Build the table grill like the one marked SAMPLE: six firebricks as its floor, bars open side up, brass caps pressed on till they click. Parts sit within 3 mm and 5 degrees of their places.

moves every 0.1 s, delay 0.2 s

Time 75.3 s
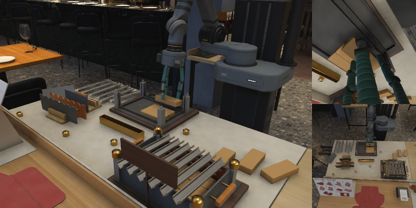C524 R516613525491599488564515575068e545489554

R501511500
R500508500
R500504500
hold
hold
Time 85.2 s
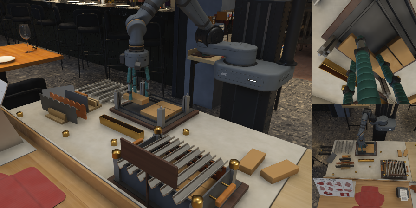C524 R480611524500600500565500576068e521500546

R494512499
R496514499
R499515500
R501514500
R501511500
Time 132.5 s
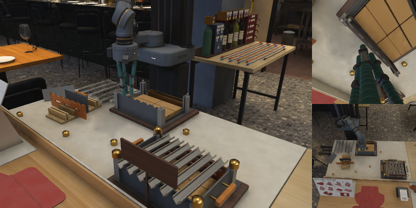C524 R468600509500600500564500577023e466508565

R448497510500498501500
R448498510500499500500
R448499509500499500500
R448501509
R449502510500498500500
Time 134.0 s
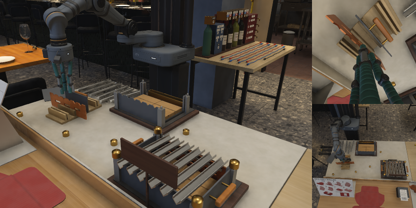C524 R402604520500600500559500581023e429516571

R501506500
R501512499e498508500
R500516499
R499517499
R500516500
R501515500
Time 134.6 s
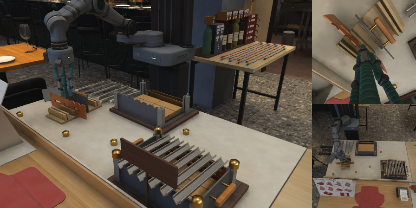C524 R402608520500600500559500581023e428518571

R500512500
R500509500
R500505500500499500500
hold
hold
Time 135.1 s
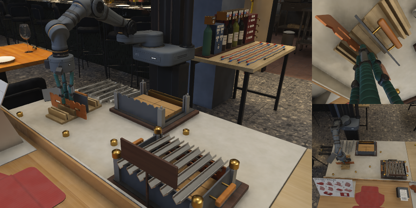C524 R402616520500600500559500581023e427521570

R500499500499500500477
hold
R500500500
hold
hold
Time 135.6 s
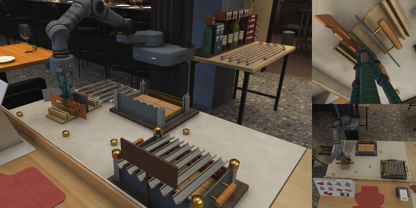C524 R402616520500600500558500581015e427521570

hold
hold
hold
hold
hold
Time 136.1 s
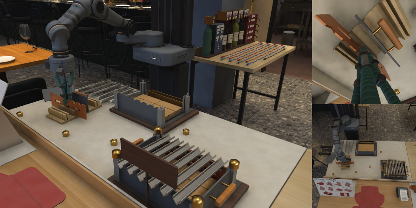C524 R402616520500600499558500581010e427521570

R500493500
R500486500
R500477500500500500500
R502472500
R509465501
R518462503500501500500
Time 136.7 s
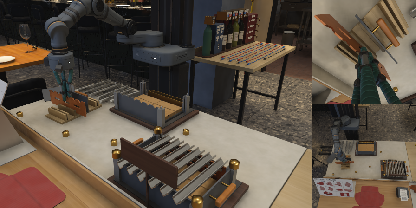C524 R402611520500600500558500581010e428519571

R530464505
R539469506
R544474507501501500500
R546478508
R548482508500501499500
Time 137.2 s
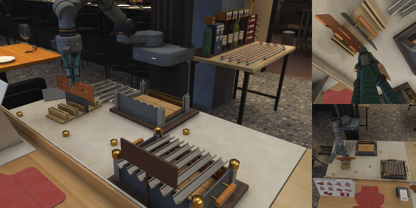C524 R414593522500600499559501581010e437506576

R550484509
R550486509500501499500
R550488508501501499500
R550490508501501499500e521492508
R551491508e520494509
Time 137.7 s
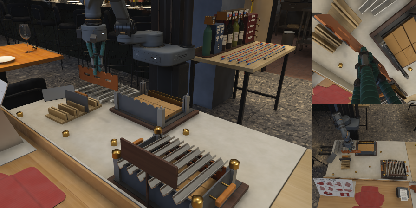C524 R440584527500600499561501579010e450496584

R551492509500501499500
R550494509
R550495508500501499500
R551497508
R551499509500501500500
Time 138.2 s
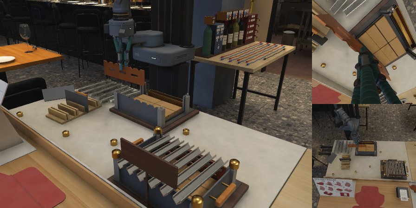C524 R468580532500600500562500578009e462491589

R550501509
R550504508501501499500
R548507508
R541511507
R531514506
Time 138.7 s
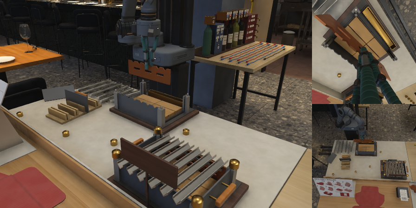C524 R496581536500600500564500577009e474490589

R517512503
R507509501500501499500
R502504501
hold
hold
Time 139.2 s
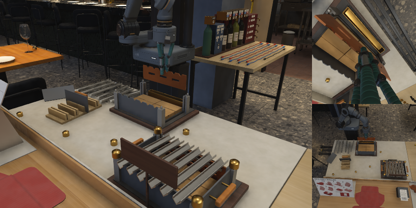C524 R510588539501600501565499576009e481493586

hold
R499503499500500501500
R500508499
R500510499500499501500
R500508500
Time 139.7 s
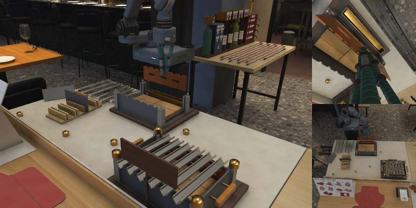C524 R510589539501600501565499576009e482493585

R500508500
R500511500
R500518500
R500524500
R499526501
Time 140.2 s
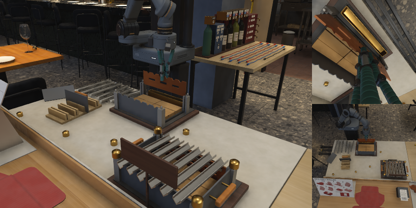C524 R510596539500600501565500576009e483495583

R499526501
R500521500
R500514500
R500509500
R500506501
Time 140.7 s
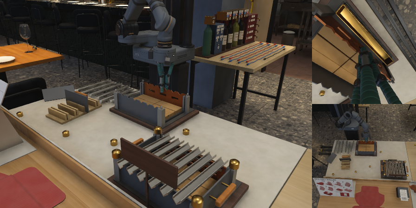C524 R510610539500600501565500576009e486501579

R500502500
hold
hold
R500501500500500500510
R500501500500500500509
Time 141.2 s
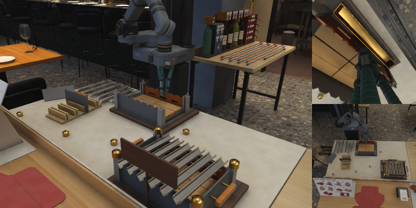C524 R510614538500600500565500576009e486503578

hold
hold
hold
hold
R500493500
R499485500
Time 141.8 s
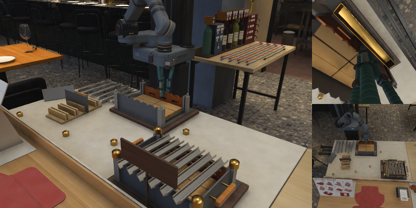C524 R510614538500600501565500576019e487503577

R495480500
R488479500500500500504
R474482498
R460485497500499500500
R452488497
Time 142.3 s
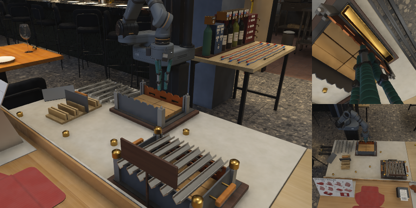C524 R507605538500600500564500576022e483499581

R450490497501499501500
R449492497501499501500
R449494496500499500500
R449495497500499500500
R449495497500499501500
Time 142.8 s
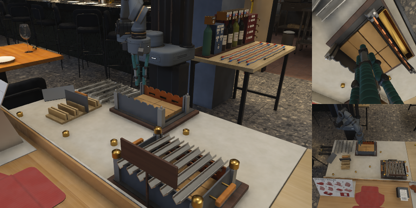C524 R480599536500600501563499578023e469495585

R449496497500499501500e476504504
R449497497500499501500e476506503
R448498497
R449499496499499500500
R450500496
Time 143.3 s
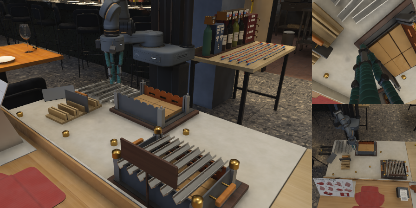C524 R452597534500600501561500579023e455496587

R449500497500499501500
R449502497500499501500
R451504496500499501500
R456506497500499501500
R465508497
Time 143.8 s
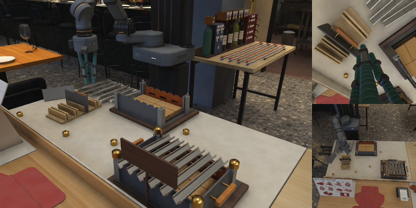C524 R424597532501600500560499580023e442500585

R478509498
R489508499
R496505499
hold
R500500500
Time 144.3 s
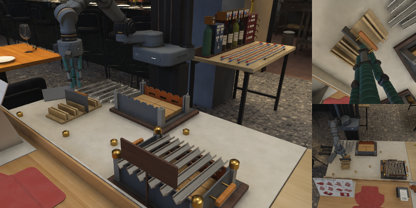C524 R410601531500600500559499581023e433506581

hold
R500501500
R501506500500499500500
R501511499
R500515499499499500500
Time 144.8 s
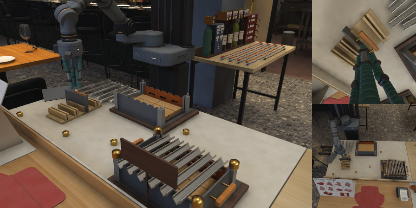C524 R410602531500600500559500581023e433507581

R500516499
R500516500
R501514500
R501512500
R500509500
